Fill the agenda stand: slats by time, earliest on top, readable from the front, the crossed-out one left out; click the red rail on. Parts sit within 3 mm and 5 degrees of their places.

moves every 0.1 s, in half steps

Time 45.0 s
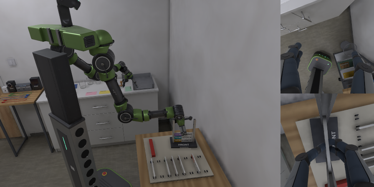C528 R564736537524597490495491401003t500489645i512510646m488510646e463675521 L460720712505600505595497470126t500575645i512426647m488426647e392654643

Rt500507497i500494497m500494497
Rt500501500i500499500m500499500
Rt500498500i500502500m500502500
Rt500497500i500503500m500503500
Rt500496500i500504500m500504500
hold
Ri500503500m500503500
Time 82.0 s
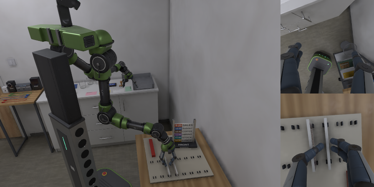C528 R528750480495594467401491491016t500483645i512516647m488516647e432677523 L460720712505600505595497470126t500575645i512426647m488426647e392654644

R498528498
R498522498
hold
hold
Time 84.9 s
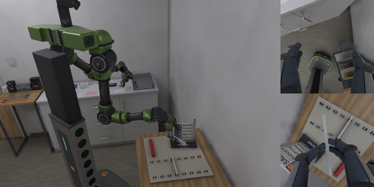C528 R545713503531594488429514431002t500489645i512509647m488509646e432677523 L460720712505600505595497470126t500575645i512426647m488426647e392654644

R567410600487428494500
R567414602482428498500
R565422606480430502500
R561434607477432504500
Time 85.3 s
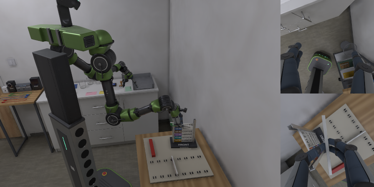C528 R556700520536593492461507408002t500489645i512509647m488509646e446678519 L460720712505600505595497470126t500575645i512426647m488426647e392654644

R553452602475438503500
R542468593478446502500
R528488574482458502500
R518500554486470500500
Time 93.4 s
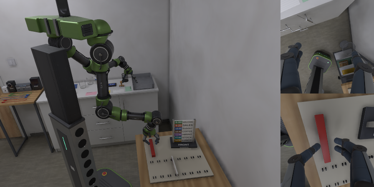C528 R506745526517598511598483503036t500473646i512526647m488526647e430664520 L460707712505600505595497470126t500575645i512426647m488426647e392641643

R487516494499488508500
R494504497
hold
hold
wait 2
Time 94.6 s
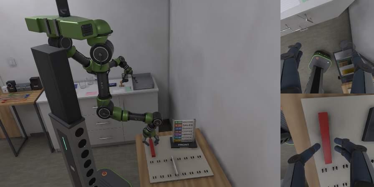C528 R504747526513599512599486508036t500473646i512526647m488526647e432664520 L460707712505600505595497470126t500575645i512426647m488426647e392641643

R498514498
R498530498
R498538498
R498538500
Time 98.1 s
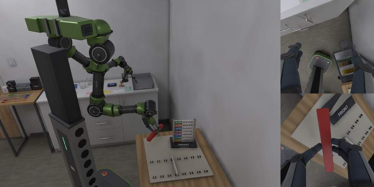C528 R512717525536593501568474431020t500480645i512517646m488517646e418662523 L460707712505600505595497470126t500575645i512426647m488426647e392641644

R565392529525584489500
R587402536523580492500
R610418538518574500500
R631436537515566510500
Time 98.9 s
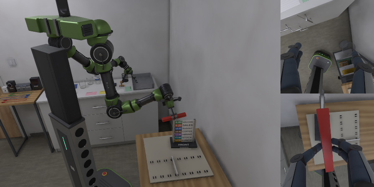C528 R548695535525596489504487401020t500480645i512517646m488517646e451664520 L460707712505600505595497470126t500575645i512426647m488426647e392641643

R605502514499522526500
R576510508500514520500
R546514505499510512500
R524512503499506506500
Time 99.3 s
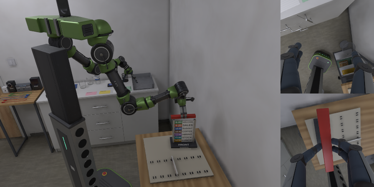C528 R562697537511598486495487401020t500480645i512517646m488517646e471660521 L460707712505600505595497470126t500575645i512426647m488426647e392641643

R510506501
hold
hold
hold
hold
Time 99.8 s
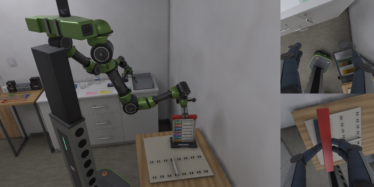C528 R564698537510599486494486401020t500480645i512517646m488517646e473660522 L460707712505600505595497470126t500575645i512426647m488426647e392641643

hold
hold
R494498499
hold
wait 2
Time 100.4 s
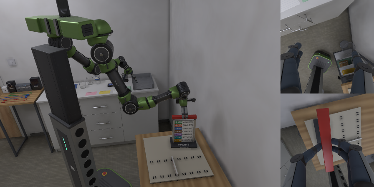C528 R563698537510598486494487401020t500480645i512517646m488517646e472660522 L460707712505600505595497470126t500575645i512426647m488426647e392641643

hold
R498506498
R500514496502498502500
R500518496
R500518498
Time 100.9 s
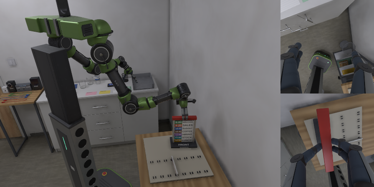C528 R564700537509599487495487401020t500480645i512517646m488517646e473660522 L460707712505600505595497470126t500575645i512426647m488426647e392641643

R498516500500500500500
R498514500
R496508500
hold
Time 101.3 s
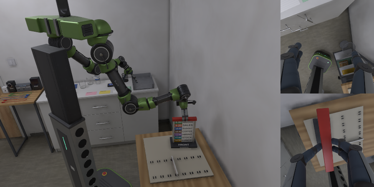C528 R564702537509599486495487401020t500480645i512517646m488517646e472660521 L460707712505600505595497470126t500575645i512426647m488426647e392641643

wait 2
R498502500t500518493i500485494m500485494
R498506500t500527487i500477490m500478490
R498512500t500528486i500476489m500476489
R496518498
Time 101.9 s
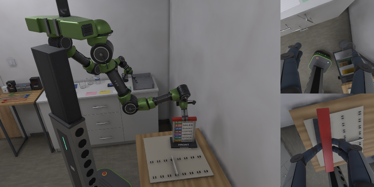C528 R564702537509599486495487401019t500481644i512517646m488517646e472660522 L460707712505600505595497470126t500575645i512426647m488426647e392641643

R496522498
R496524498500500500500
R498526498
R496526498
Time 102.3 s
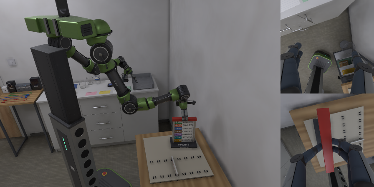C528 R564703537510599486494487401018t500481644i512517646m488517646e472660522 L459707712505600505595497470126t500575645i512426647m488426647e392641643

R496528498
hold
hold
hold
R500506496500500502500
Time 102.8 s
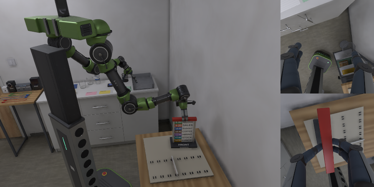C528 R564703537511598486494487401018t500482643i512518646m488518645e472660522 L459707712505600505595497470126t500575645i512426647m488426647e392641644

R498510496
R496508496
R496504496
hold
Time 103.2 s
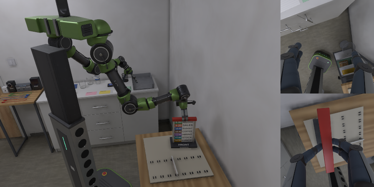C528 R564703537510598486495487401019t500482643i512517646m488517646e472660522 L460707712505600505595497470126t500575645i512426647m488426647e392641644

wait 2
R496500496
R496498498
R496496498
R498494498
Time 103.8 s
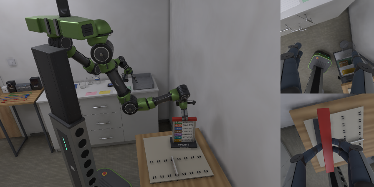C528 R564703537510599486495487401019t500481643i512517646m488517646e472660522 L460707712505600505595497470126t500575645i512426647m488426647e392641643

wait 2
R496494498500500500500t500522490i500482493m500482493
Rt500508497i500494498m500494498
Rt500499500i500501500m500501500
Rt500498500i500502500m500502500
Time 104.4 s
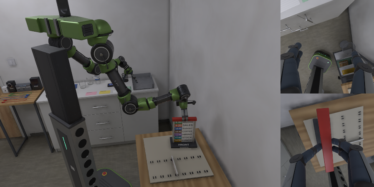C528 R564703537510599486495487401022t500479644i512518646m488518646e472660522 L460707712505600505595497470126t500575645i512426647m488426647e392641643

Rt500498500i500503500m500503500
Rt500497500i500504500m500504500
Rt500492500i500509500m500509500
Rt500490501
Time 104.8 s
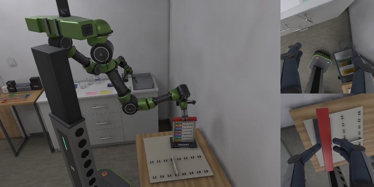C528 R563702537510599486495487401033t500473644i512524646m488524646e472660521 L460707712505600505595497470126t500575645i512426647m488426647e392641643

Rt500495501i500507500m500507500
hold
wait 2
R498492498
R498478498
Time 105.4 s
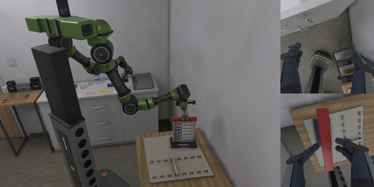C528 R563702537510599486495487401042t500470645i512529646m488529646e472660522 L460707712505600505595497470126t500575645i512426647m488426647e392641643

R496458498
R483440494505498491500
R463430490510498481500
R425440484518496468500
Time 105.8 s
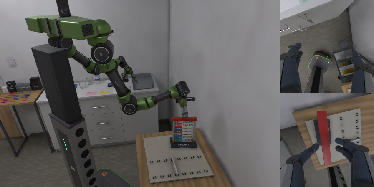C528 R562695536513598488495489401042t500470645i512529646m488529646e470660521 L460707712505600505595497470126t500575645i512426647m488426647e392641643

R390456478521496458500
R364470477520496464500
R354476478515498475500
R365480483509500491500
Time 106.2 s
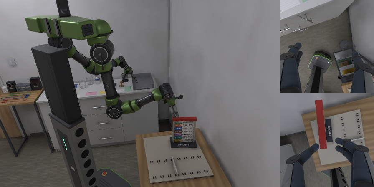C528 R544688533532595499496500400042t500470645i512529646m488529646e444665520 L459707712505600505595497470126t500575645i512426647m488426647e392641643

R385486485504500502500
R413496488503500508500
R439506489503498510500
R463508492
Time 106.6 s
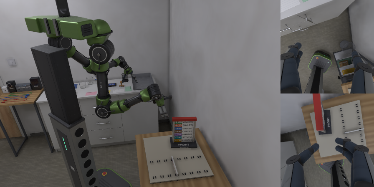C528 R529687531531595501496502400042t500470645i512529646m488529646e430664521 L459707712505600504595497470126t500575645i512426647m488426647e392641644

hold
R490502497
hold
hold
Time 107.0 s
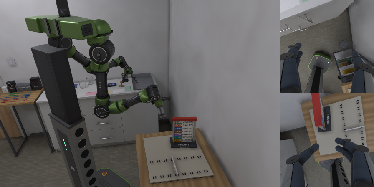C528 R526688531529596502496503400042t500470645i512529646m488529646e428664521 L460707712505600505595497470126t500575645i512426647m488426647e392641643

hold
hold
hold
R500500498
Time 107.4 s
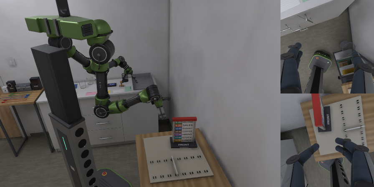C528 R526688531529596502496503400042t500470645i512529646m488529646e428664521 L460707712505600505595497470126t500575645i512426647m488426647e392641643

hold
R500500498
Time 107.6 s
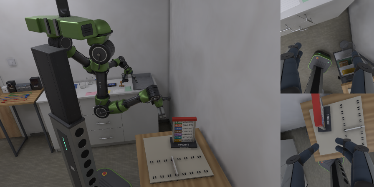C528 R526688531529596502496503400042t500470645i512529646m488529646e428664521 L460707712505600505595497470126t500575645i512426647m488426647e392641643

hold
hold
hold
hold
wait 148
done
